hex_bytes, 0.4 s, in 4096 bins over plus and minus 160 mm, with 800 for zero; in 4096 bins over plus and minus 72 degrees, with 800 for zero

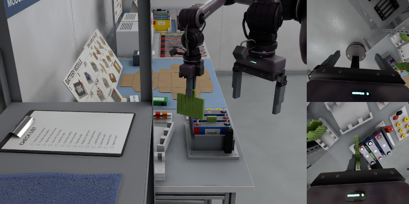R 135 573 1310, 0 100 0, 57 0 82, 12. L 247 392 835, 0 100 0, -62 0 78, 110. Base. Camera 829, -1 42 91, 100 2 0

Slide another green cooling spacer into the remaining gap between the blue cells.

6C3CDD85780980451CF037FB7FE800800800800000800800800
